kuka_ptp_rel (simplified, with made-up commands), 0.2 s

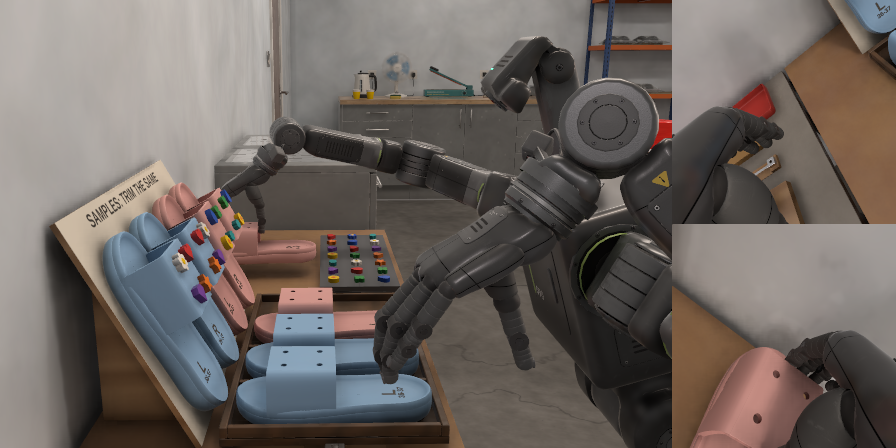R joints 122 63 -91 77 86 -67 13, 650 -436 88, 0 0 -100, 100 4 0, 77, tips 16 2 125, 21 95 126, 4 94 125, -13 95 122, -27 92 108. L joints 134 97 -67 123 99 -101 27, 359 418 185, 0 0 -100, -100 0 0, 96, tips 15 12 123, 21 -106 124, 4 -106 125, -13 -107 122, -28 -104 102. Torso joints 108. Base. Camera 473 939 432, -2 -97 -24, -100 2 0

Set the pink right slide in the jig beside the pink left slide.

R: PTP_REL {A1 1.55, A2 3.28, A3 0.64, A4 10.91, A5 -2.74, A6 -2.96, A7 8.38}
R: GRIP(62.9)
